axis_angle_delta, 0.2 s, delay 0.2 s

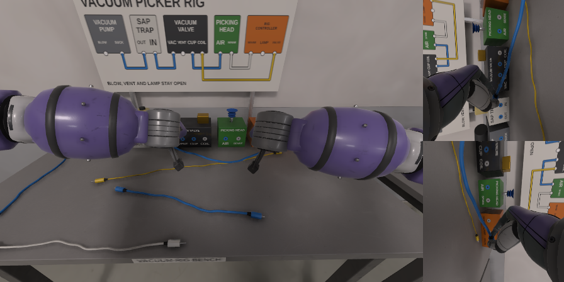R 634 -197 110, 34 -69 -64, 91 41 4, 2, tips 14 35 124, 16 60 125, 6 45 63, -11 43 56. L 655 158 110, 43 64 -64, -85 53 -5, 2, tips 13 -35 124, 16 -60 125, 7 -45 63, -10 -43 56. Base. Head 0 31. Camera 216 1 377, 86 0 -52, 0 -100 0

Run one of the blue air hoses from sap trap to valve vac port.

right position: 0.0 0.0 0.0; gripper: 0.0; thumb: 0.1 0.8 -0.2; index: 0.1 -0.7 -0.2; middle: 0.0 -0.1 0.1; ring: 0.0 0.0 0.0
left position: 0.0 -0.1 0.0; gripper: 0.0; thumb: 0.1 -0.7 -0.2; index: 0.1 0.7 -0.2; middle: 0.0 0.0 0.0; ring: 0.0 0.1 0.0
base: 0.8 6.5 0.3
